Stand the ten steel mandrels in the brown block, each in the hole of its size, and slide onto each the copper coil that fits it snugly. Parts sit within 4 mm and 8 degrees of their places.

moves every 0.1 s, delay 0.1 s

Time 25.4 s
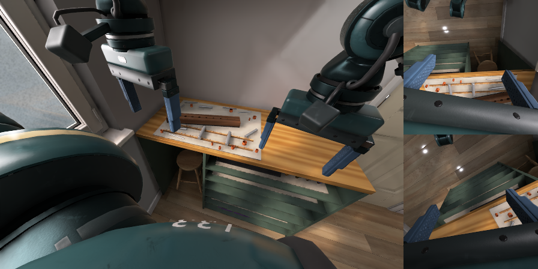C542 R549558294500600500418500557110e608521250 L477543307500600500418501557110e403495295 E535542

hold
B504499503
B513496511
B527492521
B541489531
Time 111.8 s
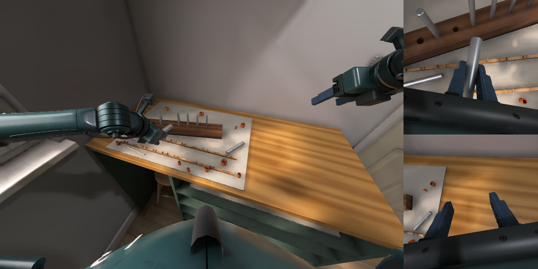C542 R592549338502577564600500497060e635531247 L463584346522575562568534435018e383536281 E501542

L475477518514537531500e490485483
L474482518514536532500e492489485
L474485518515537533500e492492485
L475490517514536533500
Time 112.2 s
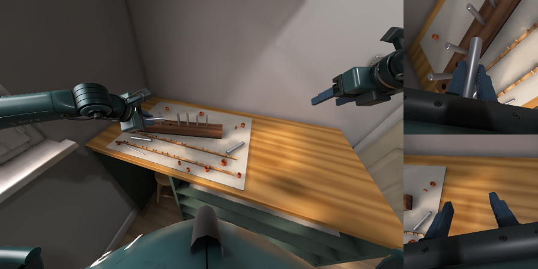C542 R592549338502577564600500497060e635531247 L454577353522572565514564424018e380531276 E501542

L473493518515537534500
L474497518515536535500
L474500518515535535500
L474501518514535536500
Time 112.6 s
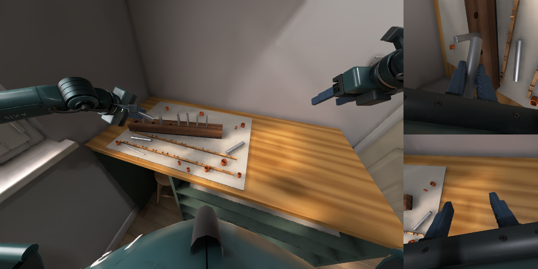C542 R592549338502577564600500497060e635531247 L442575362523569569440566455018e377531270 E501542

L473503518514535536500e498497495
L475504519515534536500
L476505520515532535500
L480507519512528531500
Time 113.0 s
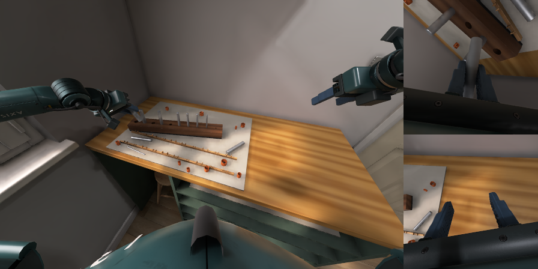C542 R592549338502577564600500497060e635531247 L432576370523566572404529505018e376530269 E501542

L485508519510523525500
L491508517507516518500
L496507515504509511500
L499504508
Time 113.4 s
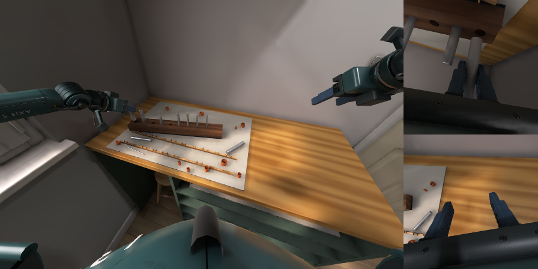C542 R592549338502577564600500497060e635531247 L428580377524564573405501530018e378530273 E501542

L500501503501501501500
hold
hold
L500504499
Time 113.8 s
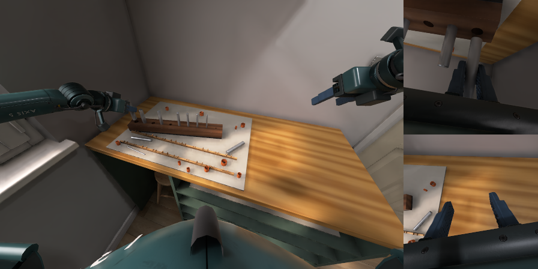C542 R592549338502577564600500497060e635531247 L428580378524564573405500531018e378530273 E501542

L500508498
L501509499
L501505501
L501503503
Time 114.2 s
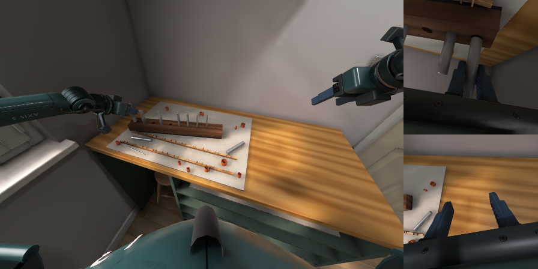C542 R592549338502577564600500497060e635531247 L428583378524564573405500531018e378531273 E501542

L501503503500500501500
L501503502
L500504500
L499505500
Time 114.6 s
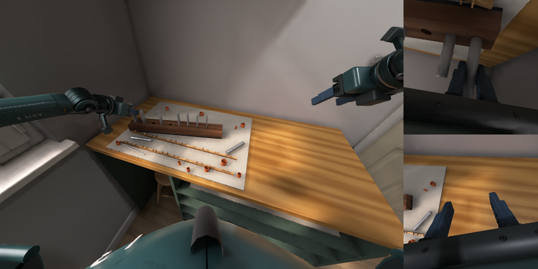C542 R592549338502577564600500497060e635531247 L428584379523564573405499531018e379531275 E501542

hold
hold
hold
L500502500
L500506500
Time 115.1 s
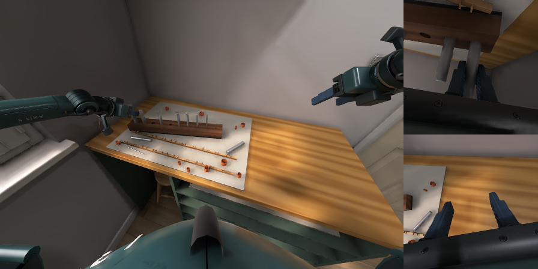C542 R592549338502577564600500497060e635531247 L428586379523564573405500531018e379532275 E501542

L500509500
L500508500e502499503
L500506500
L500504500
